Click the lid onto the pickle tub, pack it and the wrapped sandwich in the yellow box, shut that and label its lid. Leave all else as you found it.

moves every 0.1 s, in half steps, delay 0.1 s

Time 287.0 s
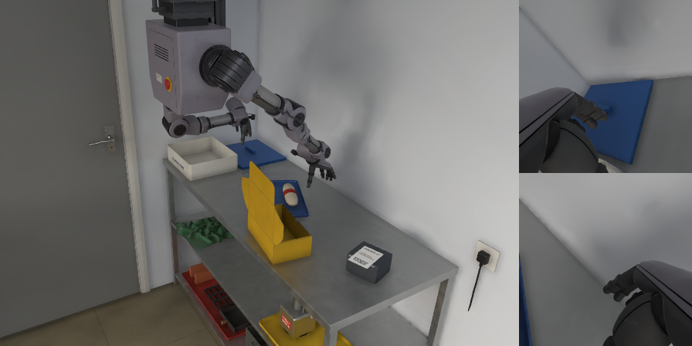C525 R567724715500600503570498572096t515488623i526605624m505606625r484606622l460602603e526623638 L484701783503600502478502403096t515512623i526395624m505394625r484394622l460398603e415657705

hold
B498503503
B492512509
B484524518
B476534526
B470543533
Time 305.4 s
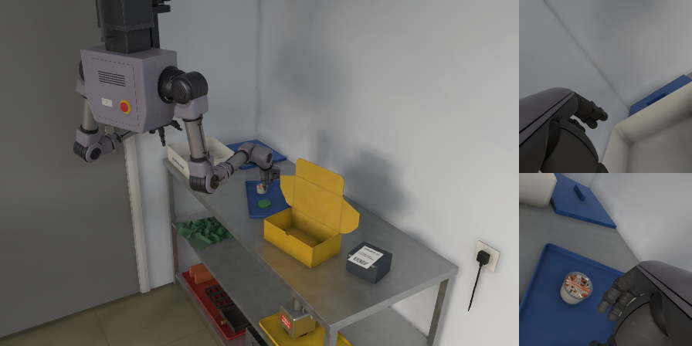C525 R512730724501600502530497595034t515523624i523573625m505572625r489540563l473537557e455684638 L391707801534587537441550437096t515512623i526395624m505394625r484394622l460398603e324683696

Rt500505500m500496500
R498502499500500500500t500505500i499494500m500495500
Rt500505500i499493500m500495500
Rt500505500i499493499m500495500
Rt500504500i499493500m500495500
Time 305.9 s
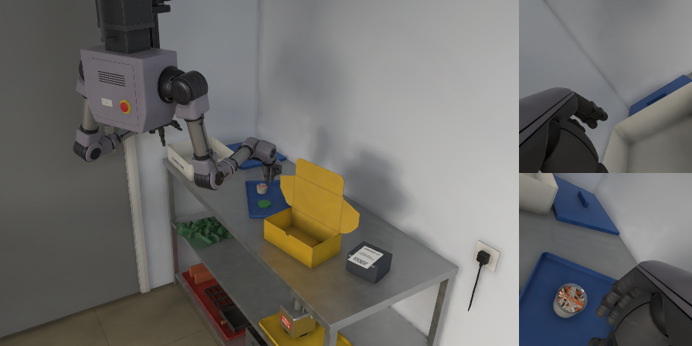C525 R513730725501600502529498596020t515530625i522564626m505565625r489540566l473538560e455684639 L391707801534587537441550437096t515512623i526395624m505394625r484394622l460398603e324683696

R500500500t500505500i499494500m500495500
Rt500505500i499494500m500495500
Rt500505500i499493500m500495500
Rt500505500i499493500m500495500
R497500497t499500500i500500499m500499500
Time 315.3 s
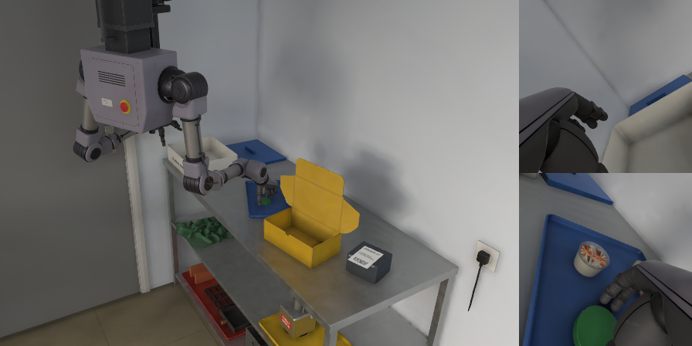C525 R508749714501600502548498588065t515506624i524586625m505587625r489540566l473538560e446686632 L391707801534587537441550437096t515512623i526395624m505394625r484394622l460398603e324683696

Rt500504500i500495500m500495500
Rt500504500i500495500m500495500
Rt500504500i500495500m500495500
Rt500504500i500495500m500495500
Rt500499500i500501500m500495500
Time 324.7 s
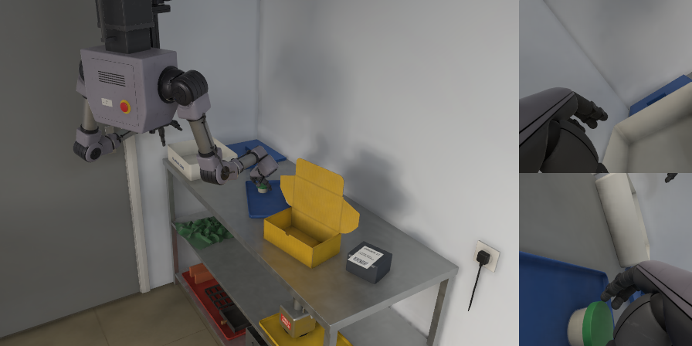C525 R507743741533584543429493570075t515502624i525592626m505592625r489540566l473538559e460682646 L391707801534587537441550437096t515512623i526395624m505394625r484394622l460398603e324683696

hold
Rt500503500i500499500m500497500
Rt500507500i500495500m500493500
Rt500510500i499492500m500490500
Rt500511500i499491500m500490500
Rt500504500i499491500m500495500
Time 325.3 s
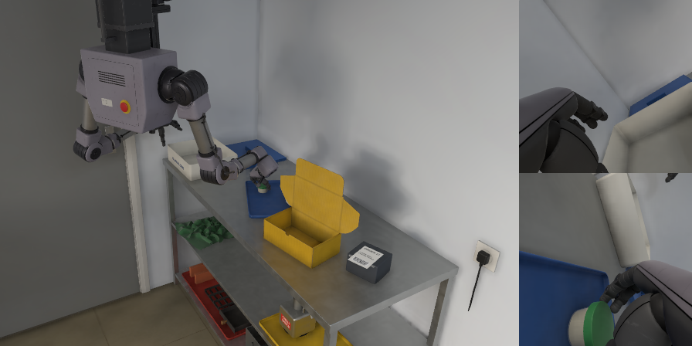C525 R507743741534584543429493570057t515511624i524584626m505582625r489540566l473538559e460682646 L391707801534587537441550437096t515512623i526395624m505394625r484394622l460398603e324683696

Rt500498500i500497500m500499500
Rt500501500i500501500m500499500
Rt500507499i500500499m500497499r500500499l500500499
Rt501512499i500496499m500495499r500500497l500500497
Rt501512499m500494499
R500492500t501512499i499493500m500493499r500500497l500500498
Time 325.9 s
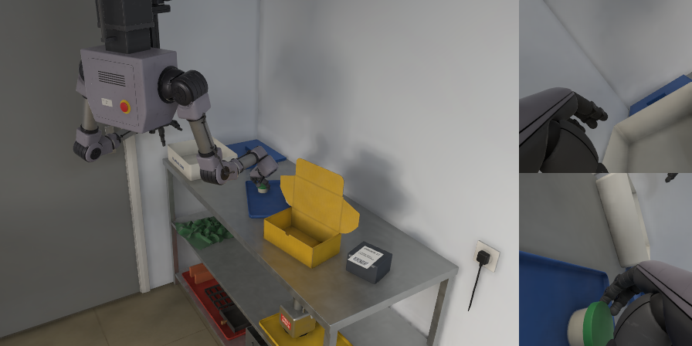C525 R507743741534584543429493570053t515513624i524582625m505581625r489540563l473538557e460682646 L391707801534587537441550437096t515512623i526395624m505394625r484394622l460398603e324683696

R500478500r500500497l500500498
R495456491500492500500i499492499m500494499l500500498
R487432475500482500500i499491499r500500497l500500498
R477416454500470500500
R468408440500458500500t501512499i499492500r500501497l500501498
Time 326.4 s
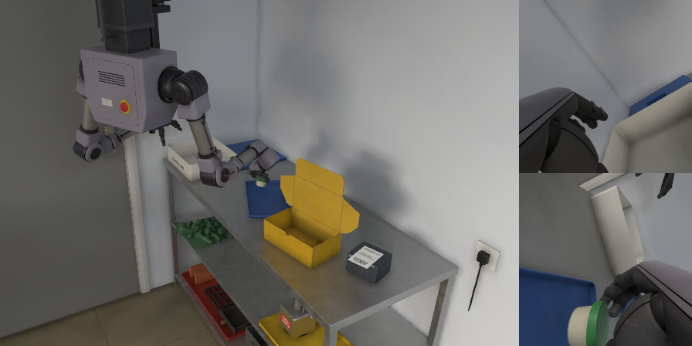C525 R503729736528584547420493560051t515513624i524582625m505578625r489540559l473538554e461683638 L391707801534587537441550437096t515512623i526395624m505394625r484394622l460398603e324683696

R465404432500450500500
R462402428499448502500
R463406431499448502500r500501499l500501498
R461404430499446502500
R463404431499448502500
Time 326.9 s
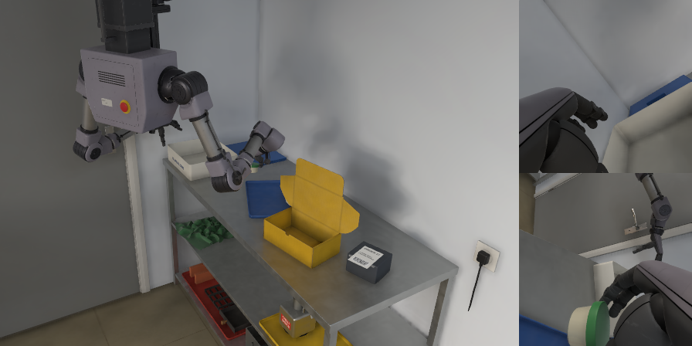C525 R492703718504584555402494518051t515513624i524582626m505578625r488542557l472539551e476678621 L391707801534587536441550437096t515512623i526395624m505394625r484394622l460398603e324683696

R461402430499448502500r500502499l500501500
R463404431499448502500
R463402431499446502500
R463402431499446502500
R462404433499448502500
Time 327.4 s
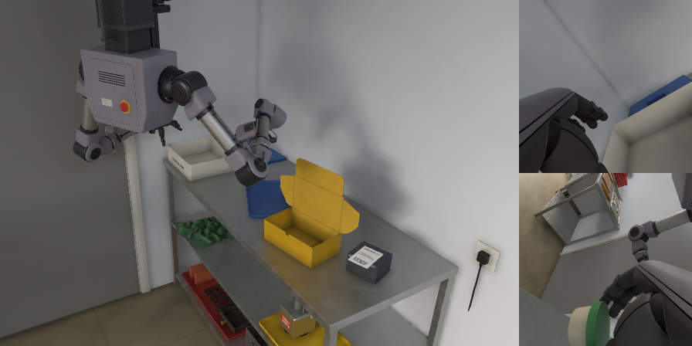C525 R481676698479584550405494469051t515513624i524582626m505578625r488543556l472540551e499660610 L391707801534587537441550437096t515512623i526395624m505394625r484394622l460398603e324683696

R463406435498450504500
R461402435498448504500
R467420446499456502500
R480446462499470502500
R489470480499484502500
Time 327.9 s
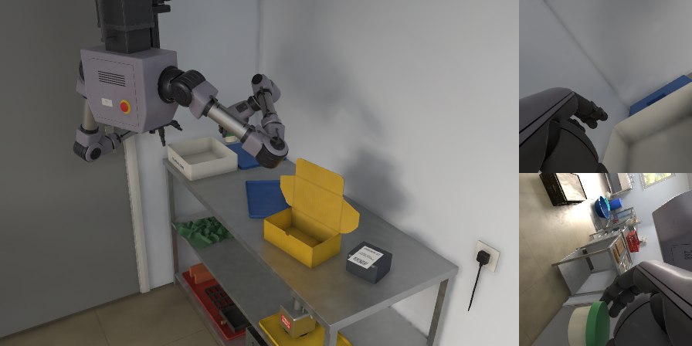C525 R472656683462584538423494436051t515513624i524582626m505578625r488543556l472540551e511646610 L391707801534587537441550437096t515512623i526395624m505394625r484394622l460398603e324683696

R496488494
R498496499499498502500
hold
hold
hold
B500497497
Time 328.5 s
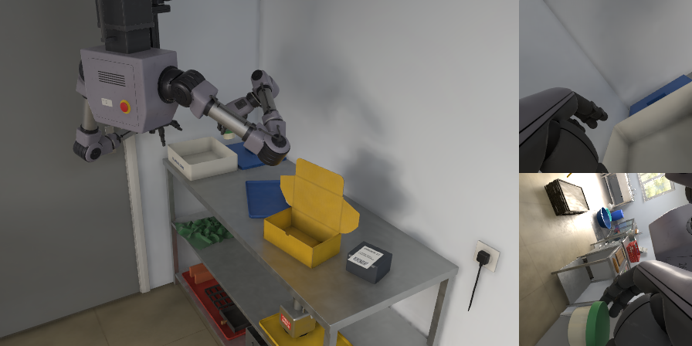C525 R471653681459584536427493433051t515513624i524582626m505578625r488543556l472540551e512644611 L391707801534587537441550437096t515512623i526395624m505394625r484394622l460398603e324683696

B500489488
R503500499 B499476474
B498464461
B498454450
B497446442
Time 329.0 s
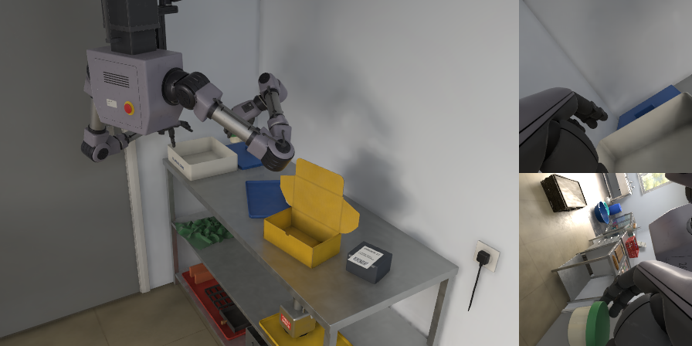C525 R483653667463584539421493439051t515513624i524582626m505578625r488543556l472540551e519644589 L414707793537587533436550442096t515512623i526395624m505394625r484394622l460398603e341683695

B496439434
B496437432
B496437432
B495438433
B496444439
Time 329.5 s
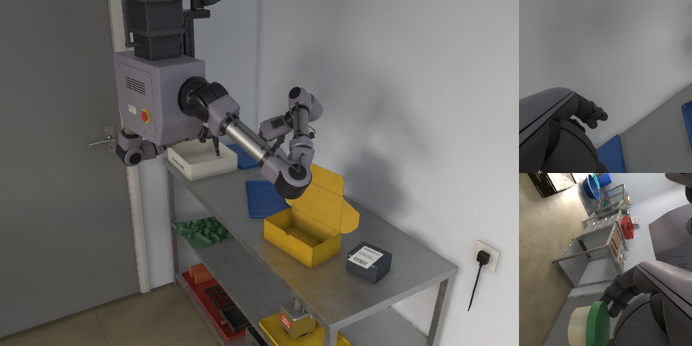C525 R508653627472584547409493459051t515513624i524582626m505578625r488543556l472540551e525644546 L469707766544587524424550458096t515512623i526395624m505394625r484394622l460398603e373683687

B497451446
B498459455
B498471468
B499483481
hold
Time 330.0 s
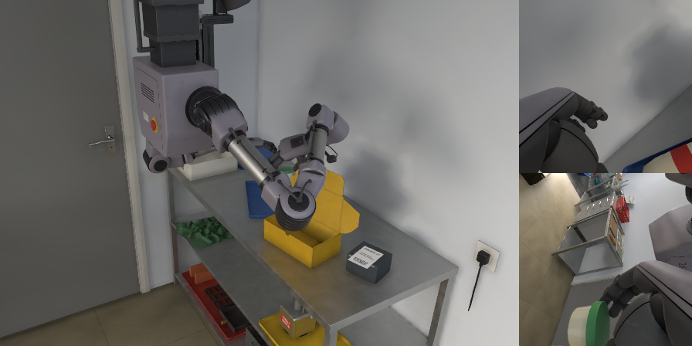C525 R522653587482584551403493478051t515513624i524582626m505578625r488543556l472540551e522644505 L511707731548587515417550474096t515512623i526395624m505394625r484394622l460398603e402683673

hold
hold
hold
hold
hold
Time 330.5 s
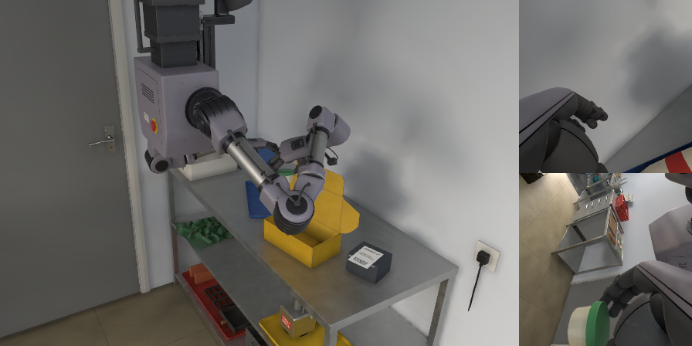C525 R522653587482584551403493478051t515513624i524582626m505578625r488543556l472540551e522644505 L511707731548587515417550474096t515512623i526395624m505394625r484394622l460398603e401683673

R522542519500524500500
R545584537500550500500
R550602549500560500500
R549602553501558498500
R548600554501558498500
